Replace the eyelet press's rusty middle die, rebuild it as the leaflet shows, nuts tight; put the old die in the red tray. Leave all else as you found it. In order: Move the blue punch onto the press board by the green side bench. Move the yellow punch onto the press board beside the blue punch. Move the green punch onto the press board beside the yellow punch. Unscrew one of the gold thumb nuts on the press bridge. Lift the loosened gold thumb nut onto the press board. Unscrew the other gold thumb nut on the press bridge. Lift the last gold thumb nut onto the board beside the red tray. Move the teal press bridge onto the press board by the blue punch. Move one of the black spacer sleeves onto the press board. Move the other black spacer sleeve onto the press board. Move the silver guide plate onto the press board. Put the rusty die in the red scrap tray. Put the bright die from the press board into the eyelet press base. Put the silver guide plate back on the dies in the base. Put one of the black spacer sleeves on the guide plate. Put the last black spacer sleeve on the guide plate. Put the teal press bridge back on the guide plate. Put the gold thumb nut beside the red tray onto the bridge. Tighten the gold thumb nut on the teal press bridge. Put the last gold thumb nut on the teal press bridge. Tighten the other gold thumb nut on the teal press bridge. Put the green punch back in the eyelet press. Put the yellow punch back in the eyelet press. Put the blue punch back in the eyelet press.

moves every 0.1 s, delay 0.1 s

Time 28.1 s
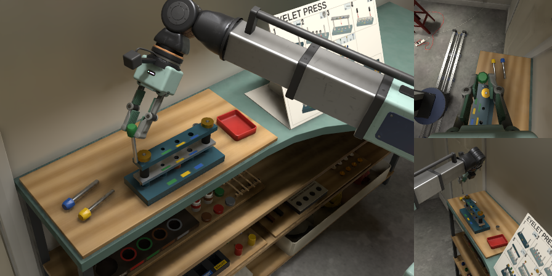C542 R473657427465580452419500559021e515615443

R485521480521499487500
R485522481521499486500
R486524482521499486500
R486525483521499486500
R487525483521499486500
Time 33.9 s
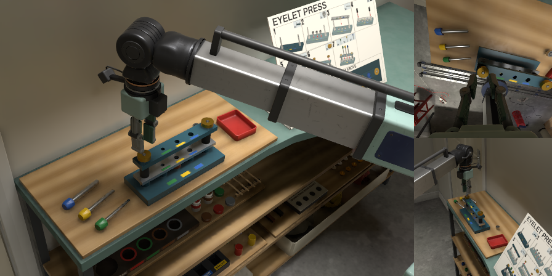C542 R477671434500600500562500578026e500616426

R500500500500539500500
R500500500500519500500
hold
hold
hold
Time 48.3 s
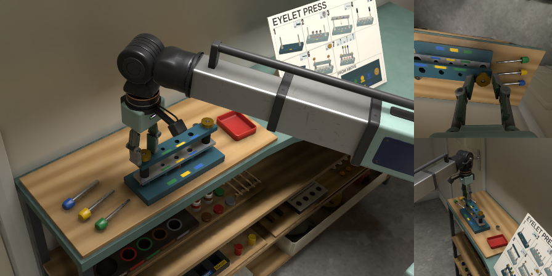C542 R477679434500600500432500427038e500623426

R500500500500568500500
R500500500500569500500
R500500500500570500500
R500500500500569500500
R500500500500569500500
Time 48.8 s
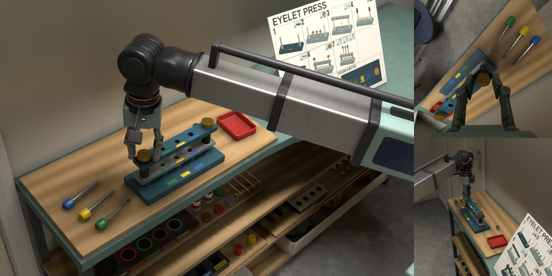C542 R477679434500600500401500513038e500623426

R500500500500569499500
R500500500500570499500
R500500500500570500500
R500500500501570500500
R500500500501570500500
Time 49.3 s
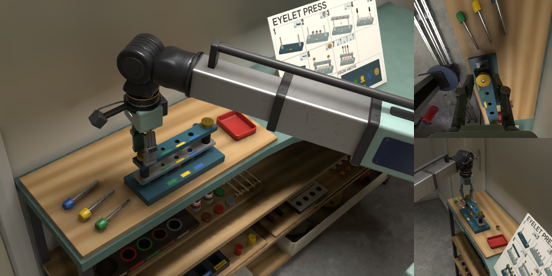C542 R477679434500600500456500590038e500623426

R500500500500570500500
R500500500500569500500
R500500501500569500500
R500500500500569500500
R500500500500570500500
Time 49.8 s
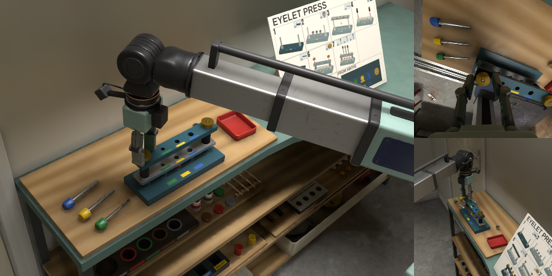C542 R477679434500600500550500587038e500623426

R500500500500570500500
R500500500500570500500
R500500500500569500500
R500500500500569500500
R500500500501569500500
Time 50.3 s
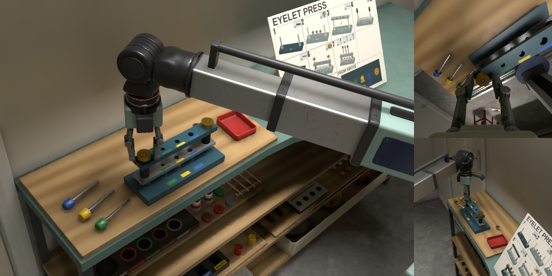C542 R477679434500600500600500507038e500623426

R500500500501570500500
R500500500500570500500
R500500500500570500500
R500500500500570500500
R500500500500558500500
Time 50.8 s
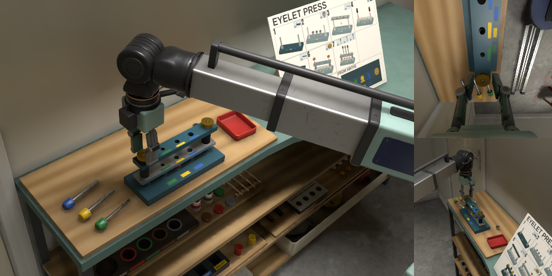C542 R477679434500600500561500421038e500623426

R500500500500537500500
hold
hold
hold
hold
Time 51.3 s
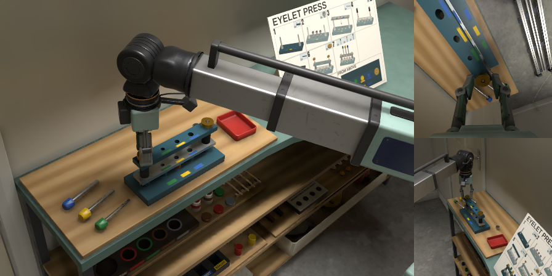C542 R477679434500600500523500403038e500623427

R500500500500500500480
hold
hold
hold
R500500500500496500500
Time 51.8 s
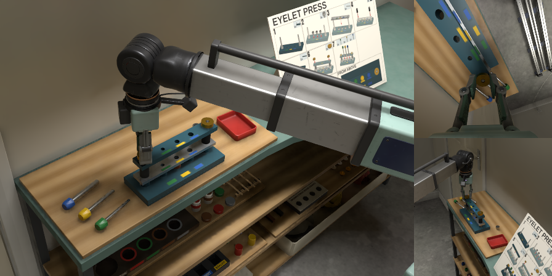C542 R477679434500600500523500403027e500623427

R500500500500478500500
R500500500500457500500
R500500500500441500500
R500500500500434500500
R500500500500432500500
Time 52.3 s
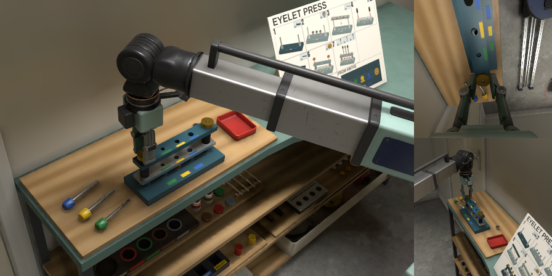C542 R477678435500600500564500424027e500623426

R500500500500431500500
R500500500500430500500
R500500500500430500500
R500500500499430500500
R500500500499431500500
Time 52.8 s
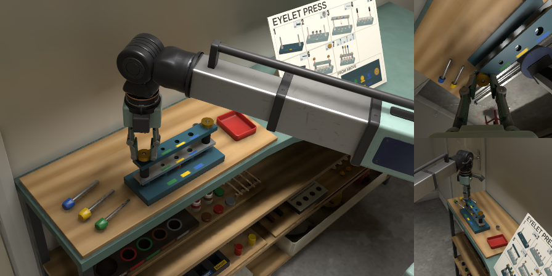C542 R477678435500600500599500511027e500623426

R500500500499431500500
R500500500500430500500
R501500500500430500500
R501500500500430500500
R501500500500430500500
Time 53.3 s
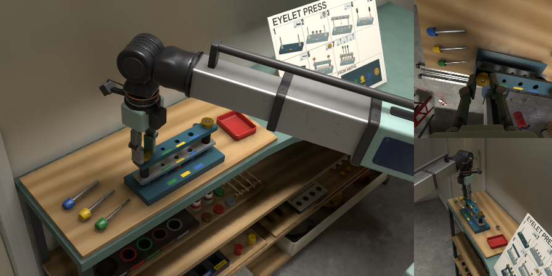C542 R476678434500600500538500593027e500623426

R501500500500430499500
R501500500500430499500
R501500500500431499500
R501500500500431499500
R501500500500431499500
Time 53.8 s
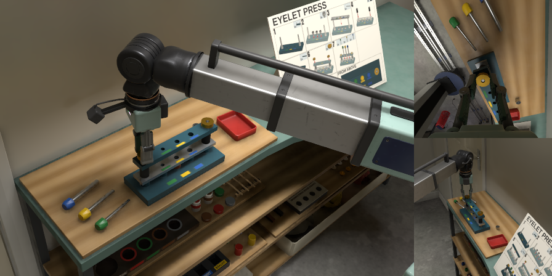C542 R476678434500600500452500588027e500623426

R501500500500430499500
R501500500500430500500
R501500501500430499500
R500500501500430499500
R500500501500430499500
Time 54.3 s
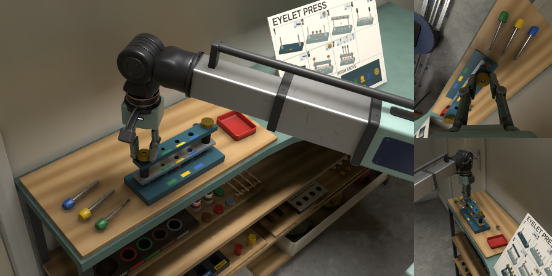C542 R477678434500600500400500509027e500623426

R500500501500430499500
R500500500500430499500
R500500500500434499500
R500500500500452500500
hold
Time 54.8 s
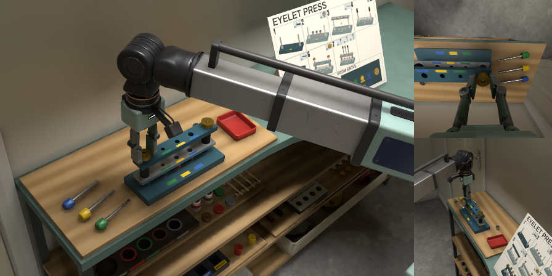C542 R477678434500600500435500424027e500623426

hold
hold
hold
hold
R500500500500500500511
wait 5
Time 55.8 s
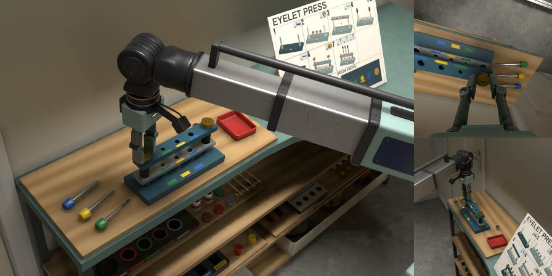C542 R477678434500600500447500415027e500623426

hold
hold
R500500500500511500500
R500500500500532500500
R500500500500552500500
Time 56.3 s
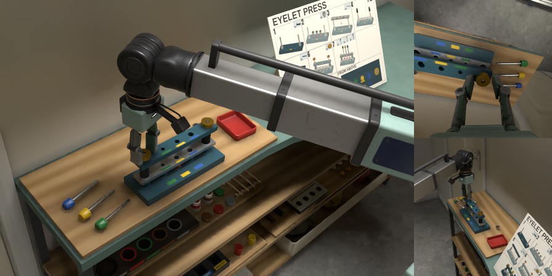C542 R477678434500600500442500418038e500623426

R500500500500563500500
R500500500500568500500
R500500500500569500500
R500500500500569500500
R500500500500569500500
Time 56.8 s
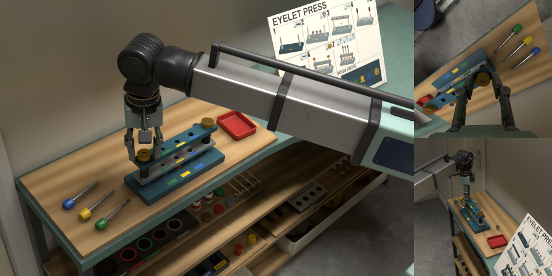C542 R477678434500600500400500493038e500623426

R500500500500570500500
R500500500500570500500
R500500500500570500500
R500500500500569499500
R500500500500569499500
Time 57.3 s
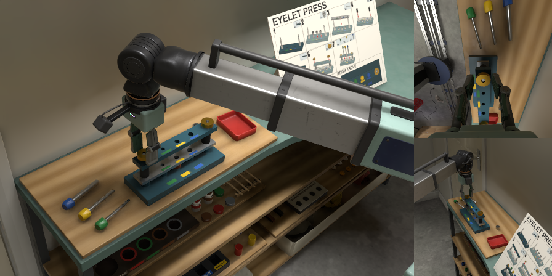C542 R477678434500600500439500579038e500623426

R500500500500569500500
R500500500501570500500
R500500500501570500500
R500500500500570500500
R500500500500570500500
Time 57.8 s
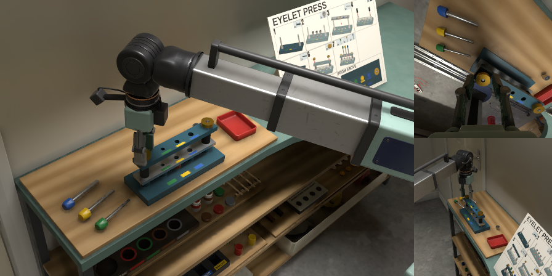C542 R477678434501600500532499595038e500623426

R500500501500569500500
R500500500500569500500
R500500500500569500500
R500500500500570500500
R500500500501570500500
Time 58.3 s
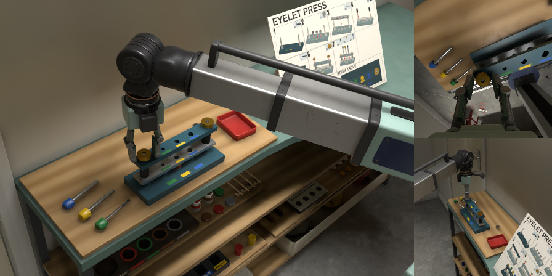C542 R477678434501600500596499527038e500623426

R500500500501570500500
R500500500501570500500
R500500500500569500500
R500500500500569500500
R500500500500569500500
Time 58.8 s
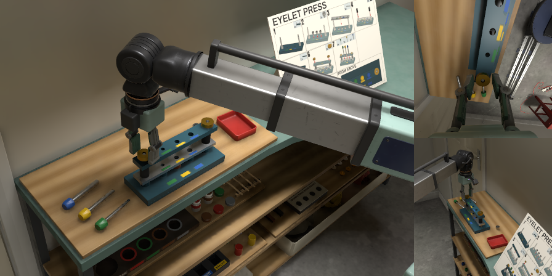C542 R477678434501600500576499434038e500623426

R500500500500558500500
R500500500500537500500
hold
hold
R500500500501502500500
